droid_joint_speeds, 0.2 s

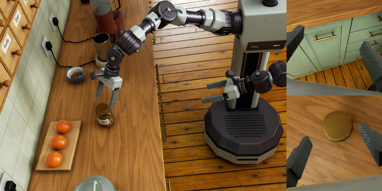R joints -32 127 2 50 -53 30 130, 491 -762 146, 34 -35 -88, -72 -70 0, 88. L joints 98 1 -94 87 -20 15 -105, 450 -312 127, -15 -90 -42, -93 27 -25, 104. Torso joints 618. Camera 1323 -406 1118, -65 -14 -74, -7 99 -13

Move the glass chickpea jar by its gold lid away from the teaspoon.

[0.00, 0.00, 0.00, 0.00, 0.00, 0.00, 0.00, 0.15, 0.01, 0.01, 0.01, 0.01, 0.00, 0.00, 0.01, 0.00, 0.000]
